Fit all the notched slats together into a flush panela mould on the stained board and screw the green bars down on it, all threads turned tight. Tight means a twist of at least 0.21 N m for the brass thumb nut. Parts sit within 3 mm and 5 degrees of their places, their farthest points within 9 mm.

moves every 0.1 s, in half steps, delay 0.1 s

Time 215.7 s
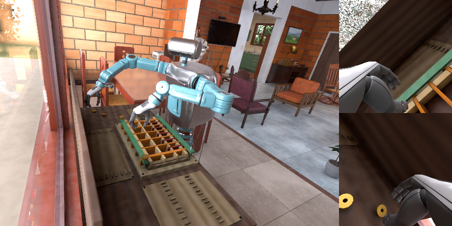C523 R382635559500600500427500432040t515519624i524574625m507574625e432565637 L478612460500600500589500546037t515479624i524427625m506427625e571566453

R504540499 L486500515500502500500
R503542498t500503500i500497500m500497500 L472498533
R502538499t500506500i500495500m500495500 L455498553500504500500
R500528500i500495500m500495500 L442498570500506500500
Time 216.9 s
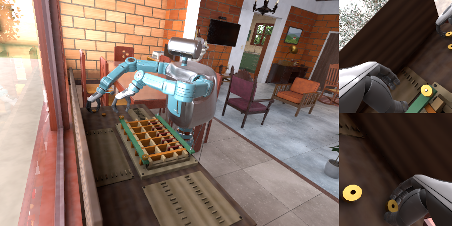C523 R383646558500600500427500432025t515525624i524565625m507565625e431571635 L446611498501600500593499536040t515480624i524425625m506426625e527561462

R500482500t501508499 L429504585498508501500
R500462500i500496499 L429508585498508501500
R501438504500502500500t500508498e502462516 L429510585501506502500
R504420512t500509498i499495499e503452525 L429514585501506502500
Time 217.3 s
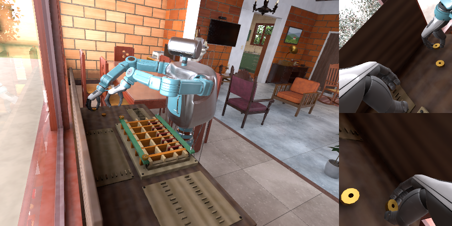C523 R383641559500600500427500432024t515527624i524566625m506565626e431569636 L429613518501600500595499530040t515480624i524425625m506426625e510561476

R512410523500504500500t500510498m500495498e507448540 L430520584500508503500
R519408539499508498500e510452554 L431526581500508503500
R527416553499510498500e516452565 L434536579501506502500
R533428565500512500500t500510497i500494498e520462575 L436548575501506502500e459544595
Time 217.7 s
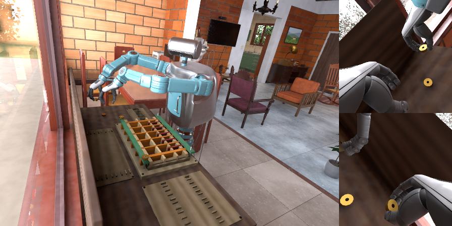C523 R386622565500600500424500435023t515527625i523566626m506565625e433558644 L414617536500600500597500526040t515480624i524425625m506426625e496565494

R536442575502512499500e525474581 L446564562498506501500e471554589
R539452583502514499500e530482585 L459572545498504501500
R543466588502516499500e536492585 L476564525
R546478588500516500500e541504589 L490548510
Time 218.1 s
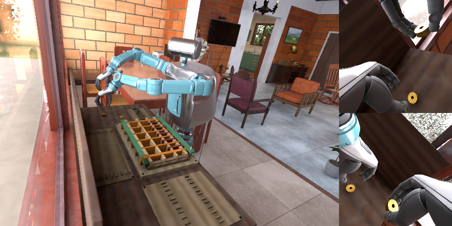C523 R394610581500600500418499443023t515527624i524565625m506565625e438552661 L404630549501600500597499522040t515480624i524425625m506426625e489574513

R544494587502516499500 L497528500
R538504579502514499500 L499508498
R527516557500510497500
R515524531
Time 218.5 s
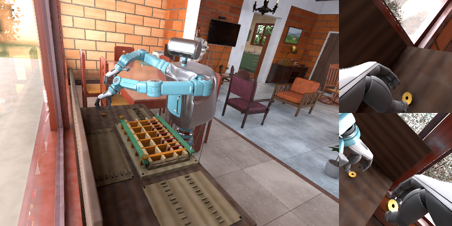C523 R402609598499600500412499452023t515527624i524565625m506565625e447555678 L403635549500600500597500522040t515480624i524425625m506426625e489578516

R507518512502502499500
hold
hold
hold
L500502500
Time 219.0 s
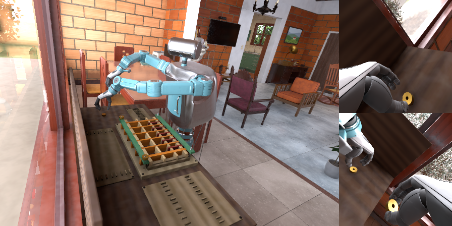C523 R404612601500600500411500453023t515527624i524565625m506565625e449558682 L403635549500600500597500522040t515480624i524425625m506426625e489578516

L500504500
L500514500500502500500
L499526498e505526504
L500538497
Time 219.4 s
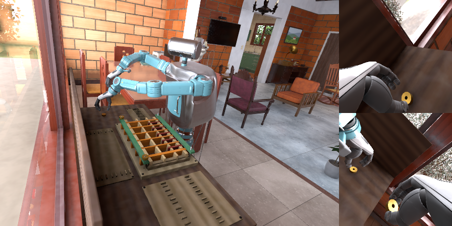C523 R404612601500600500411500453023t515527624i524565625m506565625e449558682 L403637549500600500598500522040t515480624i524425625m506426625e489579516

L502542499t500497500i500502500m500503500
L500538500t500495500i500504500m500505500
L500528500
L500514500t500496500i500504500m500505500
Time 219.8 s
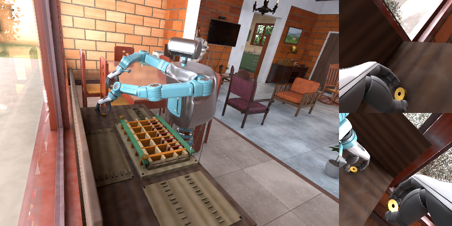C523 R404612601500600500411500453023t515527624i524565625m506565625e449557682 L403645549500600500598500522033t516477624i524428625m506429625e490585518

Lt500496500i500504500m500505500
Lm500505500
Lt499496500i500504500m500505500
Lt499501500m501500500
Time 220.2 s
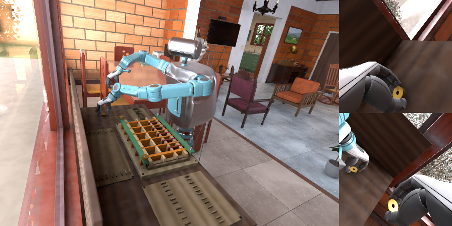C523 R404612601500600500411500453023t515527624i524565625m506565625e449557682 L403646549500600500598500522026t516474624i524432625m506434626e490586519

Li500504501
Lt500501500
R502500499500498500500 L500498500t500498499i500499500m500502499
R509500488500488500500 L500480500t501493499i499500499m499504499
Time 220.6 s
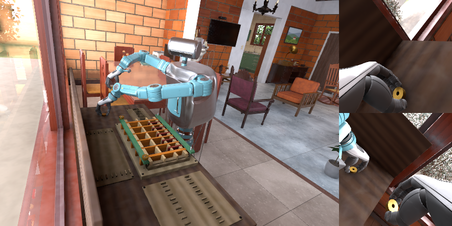C523 R404612601500600500412500453023t515527624i524565625m506565625e449557682 L403646549500600500598500522026t515476625i524435626m507434626e490586519

R519498479500476500500 L503458498t501490498i499502499m499505499
R533496463500462500500 L516436485500494500500
R543496451500450500500 L532422469500486500500i500504499m500505498
R549496441500440500500 L549426449502478499500t500492498
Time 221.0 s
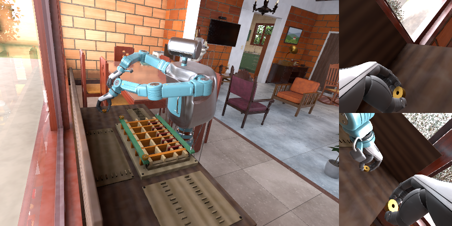C523 R409612595500600500423500436023t515527624i524565625m506565625e449557681 L405636547500600500597500525023t516473624i524434625m506435626e490582514

R552498439500438500500e485486474 L564438435502470499500t500491498i499504499m500506498e526462414
R552498439499436498500e481484467 L574452428500466500500t500490498i499504499e531468415
R552496439499436498500e479486461 L577462423500466500500e538474417
R552496439500436500500 L579470422500464497500
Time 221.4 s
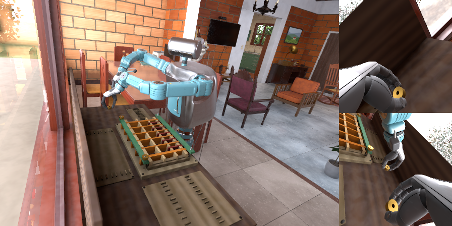C523 R420611582500600500460500408023t515527624i524565625m506565625e445555675 L419624533499600500589501545023t515473624i524435625m506435626e495575497

R552496439498436501500 L580474420500464497500
R552498439499436498500 L580478420500464497500
R552500439500436500500 L579482419499464498500e549488439
R552500439500436500500 L581484418499462498500e553488443
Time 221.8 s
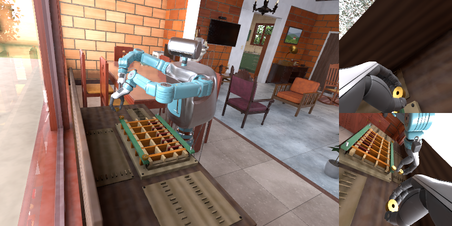C523 R431611569500600500506500400023t515527624i524565625m506565625e439554665 L436618516499600501575500566023t515473624i524435625m506435626e504572481

R552500439500438500500 L582486419500462497500e557492446
R552500439500438500500 L582488419500462497500e559492449
R552502439500436500500 L581490418499462498500e563474451
R552504439497436500500 L581492418499464498500e568456454
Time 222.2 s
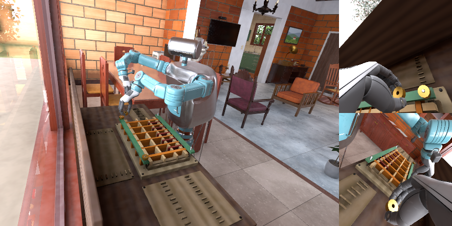C523 R442611556500600501550501414023t515527624i524565625m506565625e434556648 L453615499499600500554500584023t515473624i524435625m506435626e516570469

R553504441497436500500 L584494418500464497500e573456458
R552508439500436500500 L584494418500462497500e575466464
R552510439500438500500 L582496419502462499500e578484467
R552516442498440501500 L582498419500464500500t499491498e579500472
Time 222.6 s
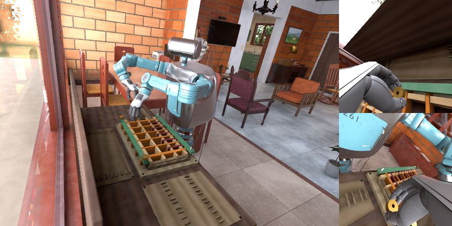C523 R453612543501600500584500446023t515527624i524565625m506565625e432560626 L470614482499600500530500595023t515473624i524435625m506435626e532562460

R546524448498446501500 L580500420499464498500e583504474
R531528462501460502500 L580500420499462498500
R519530479501476502500 L580502420499462498500
R507518490498490501500 L580504420499464498500
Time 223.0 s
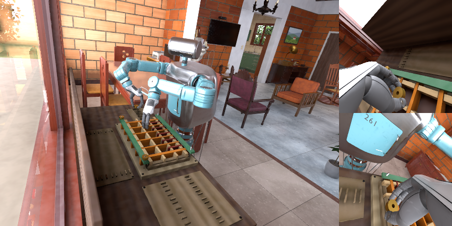C523 R461617533500600501598500479023t515527624i524565625m506565625e437565606 L488614465499600500503500600023t515473624i524435625m506435626e550562454

R502506499 L580506420500464500500
L578510424500466500500
L572514429499468498500
L552518446499476498500
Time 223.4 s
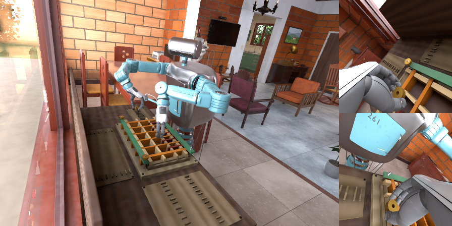C523 R462619532500600500598500481023t515527624i524565625m506565625e438566604 L504616448499600500477500597023t515473624i524435625m506435626e567566453

L532518466500486500500
L515512484500492500500
hold
L498500501499500498500
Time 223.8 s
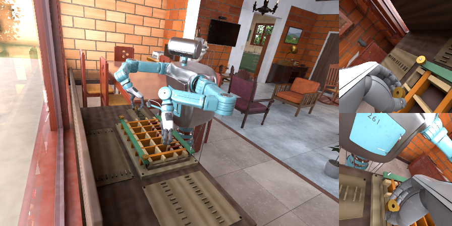C523 R462619532500600500598500481023t515527624i524565625m506565625e438566604 L511619441499600500467500594023t515473624i524435625m506435626e575568453

L500498503
hold
B499501500
B492503500
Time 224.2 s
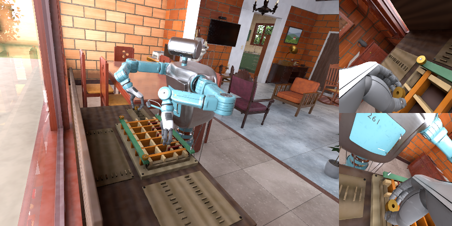C523 R462619532500600500598500481023t515527624i524565625m506565625e438566604 L511619442500600500468500595023t515473624i524435625m506435626e574568453

B478507499
L503498500 B464512499
R506496501 B453516499
B449517499
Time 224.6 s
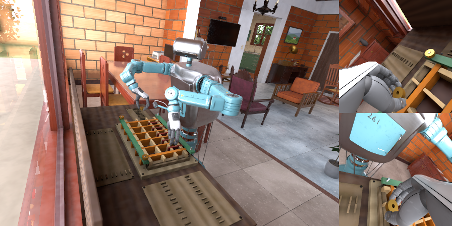C523 R470619534500600500598500481023t515527624i524565625m506565625e447566605 L519619443500600500468500595023t515473624i524435625m506435626e583568455

B450517499
B457515499
B468511499
B483505500
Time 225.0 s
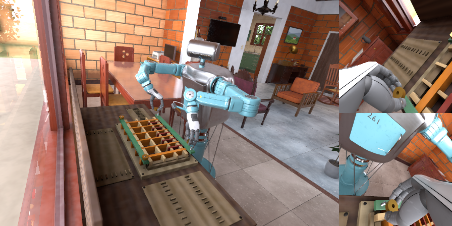C523 R495618538500600500598500480023t515527624i524565625m506565625e470566609 L544619447500600500468500595023t515473624i524435625m506435626e605568458

R496502501502500499500
hold
hold
hold
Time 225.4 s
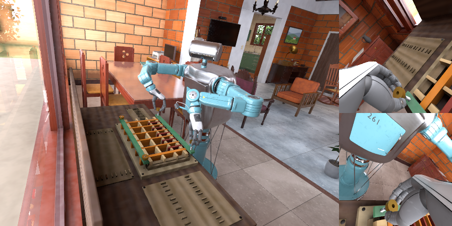C523 R497619539500600500598500480023t515527624i524565625m506565625e474566610 L545619448500600500468500595023t515473624i524435625m506435626e609568459

hold
hold
hold
R501504502 L500504500500500497500
R501508502 L500508500
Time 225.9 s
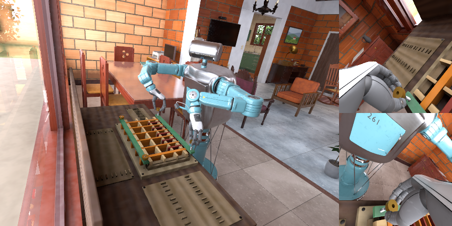C523 R497619539500600500598500480023t515527624i524565625m506565625e474566610 L546619448500600500468500595023t515473624i524435625m506435626e609568459

R501512502 L498510501501500494500
R501512502 L498508501501500494500
R502510503 L500508500501500494500
R501510502 L500510500
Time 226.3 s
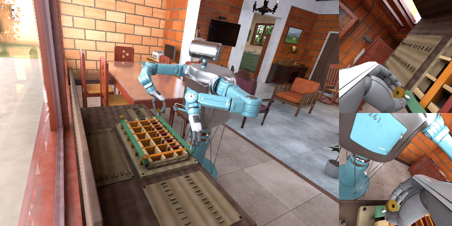C523 R498621539500600500598500480023t515527624i524565625m506565625e474568610 L546621448503600500468501595023t515473624i524435625m506435626e607568459

R501512502 L500510500500500497500
R500512500 L500510500m500507497
R500510500 L500510500
R500510500 L500512500
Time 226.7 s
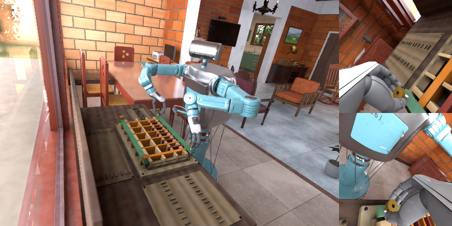C523 R498624539500600500598500480023t515527624i524565625m506565625e474569610 L546623448506600501468501595023t515473624i524435625m506435625e606569459

R500512500 L500512500
R500512500 L500510500
R500510500 L500510500
R500508500 L500508500
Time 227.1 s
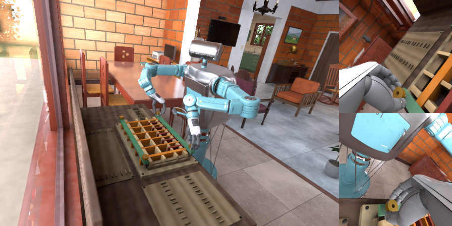C523 R498626539500600500598500480023t515527624i524565625m506565625e474571610 L546625448506600501468501595023t514473624i524435625m506435625e606569459

L500504500
hold
hold
hold
hold
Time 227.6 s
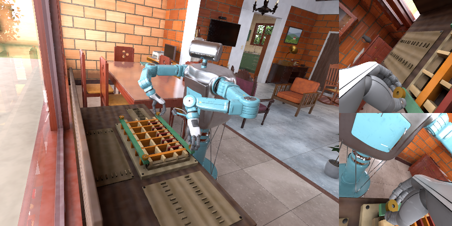C523 R498627539500600500598500480023t515527624i524565625m506565625e474571610 L546626448506600501468501595023t514473624i524435625m506435625e606570459

R498500501
L500500500
hold
R498498501
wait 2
R498500501500506500500 L500500500500508500500
R498498501500516500500 L498500501500518500500
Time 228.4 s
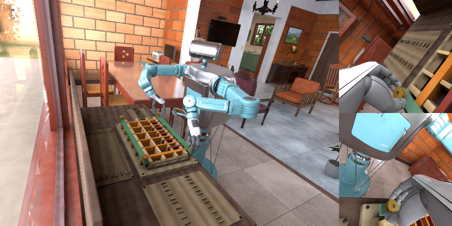C523 R498627539500600500598500480023t514527624i524565625m506565625e474571610 L546626448506600501468501595023t514473624i524435625m506435625e606570459

R498498501500536500500e487486532 L500498503500536500500
R498500501501558502500 L500498503500556500500
R498500501501582502500 L501498502498580501500
R498500501500598500500e485446564 L501498502498596501500
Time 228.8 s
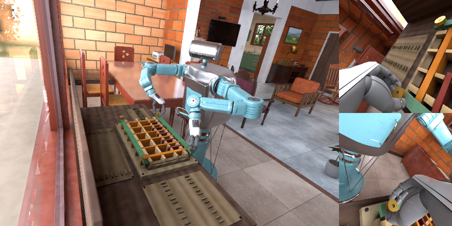C523 R498627539500600501590501457023t514527624i524565625m506566626e471569616 L546627448506600499493501600023t515473624i524435625m506435625e613570460

R498500501497590500500t503509499i498494499m500494498e496422545 L501498502500588500500
R498500501497572500500 L501498502500572500500
R498500501500564500500e520410497 L501498502501562502500
R498500501500560500500 L501498502501558502500
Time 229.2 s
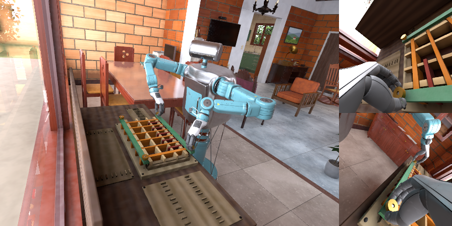C523 R498627539500600500548500412023t515527624i524566626m506565625e470556625 L546627448504600496552501585023t515473624i524435625m506435625e630571465

R500500503500552500500 L503498500501550502500
R500500503500544500500t500510497e527448480 L500498500500544500500
R501500502500542500500e500500500 L500498500500542500500
R501500502499542498500e481534514 L501498502500542500500
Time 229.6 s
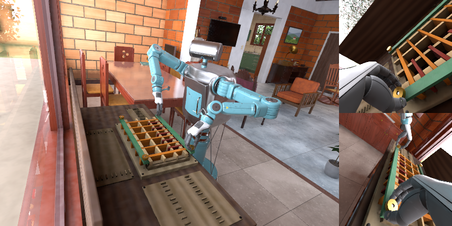C523 R498627539500600501512501401023t516527625i523566626m506565625e477539621 L546627448502600495580501559023t515473624i524435625m506435625e637571469

R501500502499546498500e478546511 L503498500500544500500
R498500501500560500500 L503498500500558500500
R498500501500574500500 L503500500500572500500
R500500500500582500500 L502500499500580500500
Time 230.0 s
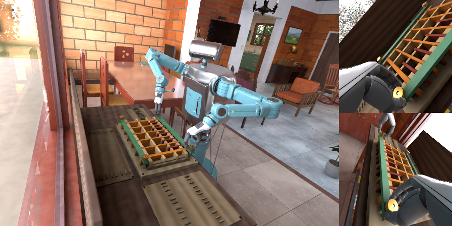C523 R498627539501600500476500403023t515527624i523566626m506565626e474546622 L546627448500600494596501528023t515473624i524435625m506435625e640571470

R500500500500584500500e520504440 L502498499500584500500
R500500500500588500500 L502498499500588500500
R500500500500596500500 L502498499500596500500
R500500500500604500500e541518417 L502500499500606500500
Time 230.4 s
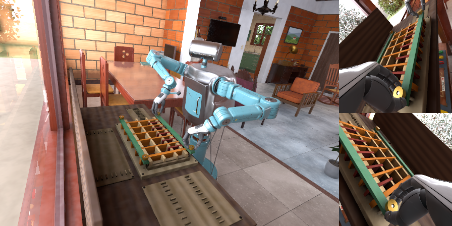C523 R498627539501600499425500434023t515527624i523565626m506565625e477549610 L546627448497600495595501468023t515472624i524434625m506435625e634570467

R500500500501608502500e534550425 L502500499500610500500e405496463
R500500500501610502500e524594438 L500498497500612500500
R498500501500610500500e525594447 L500498497499612498500
R500500500500608500500 L499500498499610498500
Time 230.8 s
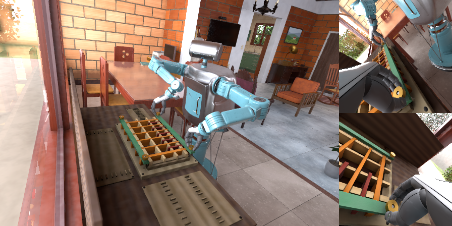C523 R498627539500600499400500507023t514526624i523565626m506565625e483560595 L546627448494600499544502410023t515472624i524434625m506435625e616570460

R500500500501594502500e536520458 L499498498499596498500e411494494
R500500500501576502500e532492469 L499498498500576500500
R500500500500554500500e522488479 L500498500498554501500t498492498
R500500500500536500500 L500500500497536500500
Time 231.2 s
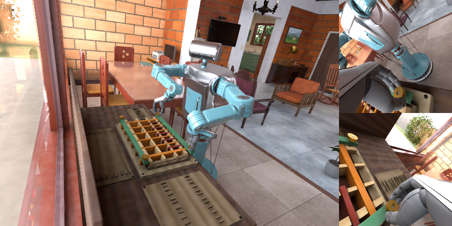C523 R498627539500600500427500569023t514526624i523565626m506565625e490567586 L546627448495600503477502403023t515472624i524434625m506435625e597569458

R500500500498518501500 L500498500499520498500
hold
hold
R500500500500496500500t502509498i499496498m500496498 L500498500500496500500t499493498i500503499m500506497
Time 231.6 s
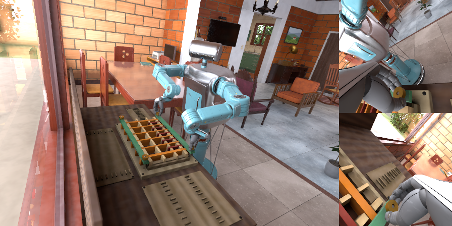C523 R498627539499600499440500580023t514526624i523565626m506565625e492566585 L546627448496600504460502408023t515472624i524434625m506435625e594569458

R500500500500492500500t501504499i500498499m500498499 L500500500500490500500t499497499i500501500m500503499
R500500500500486500500t500499500i500501500m500501500 L500500500500486500500t500501500i500499500m500499500
R500500500500480500500m500501500 L500498500500480500500m500499500
R500500500502460499500t500498500i500501500m500502500e488500511 L500498500502460499500t500502500i500498500m500498500
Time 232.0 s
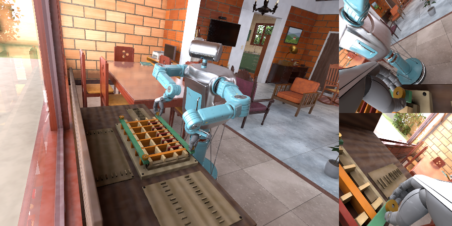C523 R498627539499600499436500577025t514526624i523566625m506566625e491566585 L546627448496600503466502406024t514473624i524434625m507434626e595569458

R500500500502438499500t500498500i500502500m500503500 L500500500502438496500t500502500i500497500m500498500
R500500500500416500500t500496500i500504500m500504500e466500535 L502500499502416496500t501504500i500495500m500496500
R498500501500402500500t500497500e455508551 L502500499502402496500i500497500
R500500500500396500500t500499500i500503500m500503500 L500500500503396498500
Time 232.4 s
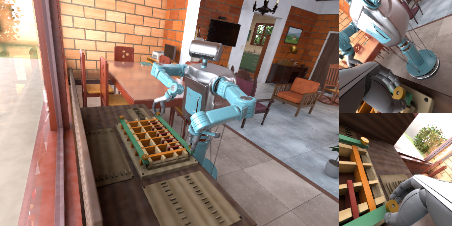C523 R498627539500600500410500543030t514523624i523568625m506569625e487565590 L546627447497600503508503400030t514476624i524431625m507431626e604570458

R501498502500394500500t501500500 L500500500503394498500
R501500502500394500500m500501500 L503500500503392498500
R500500503500396500500 L501500502503394498500
R500500503500400500500 L500500503502400499500
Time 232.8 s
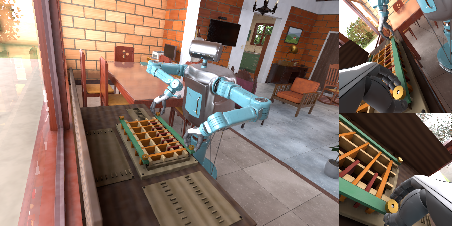C523 R498627539500600499406500467034t515522624i523571625m506572625e477563604 L546627447498600502576503435034t515478624i524429625m507429626e624570462

R498500501500404500500 L498500501502404499500e564504532
R497500500502410499500e478492571 L501500502502410499500
R497500500502416499500 L501500502502414499500e533504518
R500500500502420499500 L500498503502418499500
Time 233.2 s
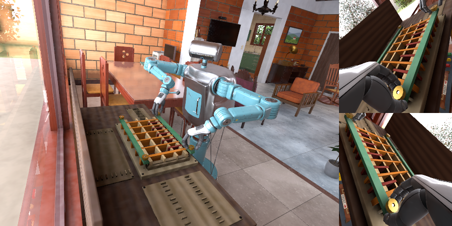C523 R498627540500600500450500413034t515522624i523571625m506572625e470562621 L546627448499600501600501499034t515478624i524429625m507429626e638571469

R498502501500424500500e495486534 L498500501502422499500
R497498500499426498500 L499500498502426499500
R499498498499428498500 L499500498502428499500
R498500497500430500500 L499500498499428498500
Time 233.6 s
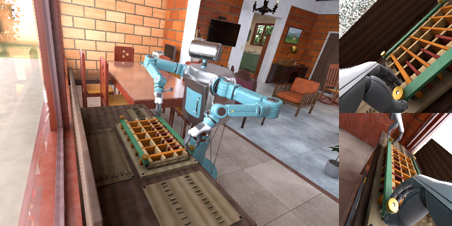C523 R498627540500600500505500400034t515522624i523571625m506572625e469559628 L546627448499600501584500554034t515478624i524429625m507429626e639571470

R499502498500432500500e495558496 L497500500499430498500
R502500499500428500500e497592490 L497500500500428500500
R500500500500414500500e506596468 L498500501502416499500
R500500500500402500500 L500502500500404497500
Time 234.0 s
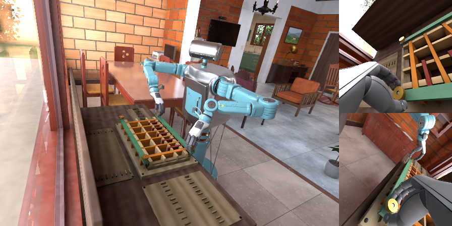C523 R497627539500600500553500415034t515522624i523571625m506572625e469569628 L546627448499600501546500589034t515478624i524429625m507429626e631571465

R502502499500408500500 L499502498499408498500e406494470
R502500499500422500500t500503500i500497500m500497500 L500500500499424498500t500496500i500503500m500504500
R500498500498444501500t500505500i500495500m500495500 L500498500499444498500t500494500i500505500m500506500
R500500500500464500500i500495500m500495500 L498502501502464499500t500494500i500505500
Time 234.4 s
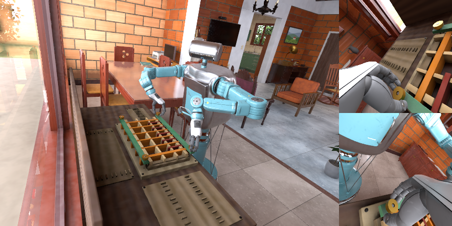C523 R498627539501600500593500464033t515522624i523571625m506571625e472579615 L546627448499600500485500599033t515478624i524429625m507430626e614570460

R500500500501486502500t500504500i500495500m500495500 Lt500495500i500506500m500506500
R500500500501504502500t500504500i500499500m500495500 L500500500500504500500t501500500i500506500m500501500
R498500501500524503500t500501500i500498500m500499500 L500500500500524500500t501496499i499502499m500503498
R498502501500544500500t501505499i500497499m500498499 L500500500500544500500t501492498i499502499m500504498
